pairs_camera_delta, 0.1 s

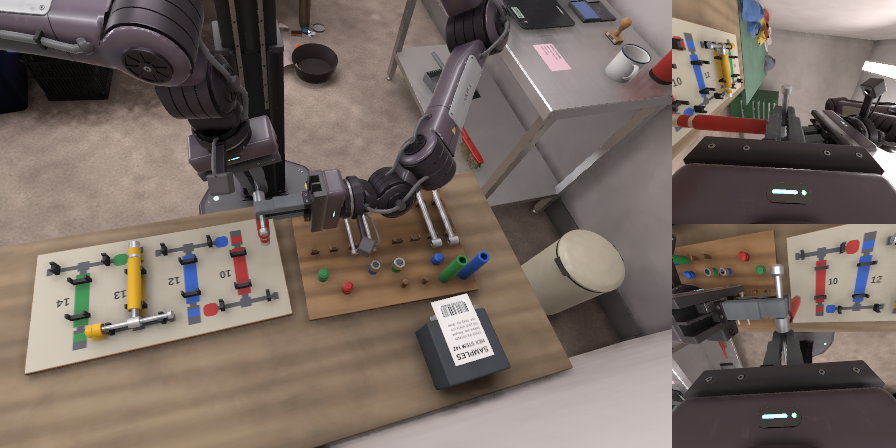R -124 -60 587, 12 42 90, -97 25 1, 7. L -112 -20 568, -97 15 -20, 11 -47 -88, 8. Base. Camera 1522, 11 -48 -87

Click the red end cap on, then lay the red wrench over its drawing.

R: position x=+0 y=+0 z=+0 rotation rx=+0.0 ry=+0.0 rz=-0.1 grip=-7 | L: position x=+0 y=+0 z=+0 rotation rx=+0.1 ry=-0.2 rz=+0.0 grip=+13 | base forward=+0 left=+0 turn_left=+0.0
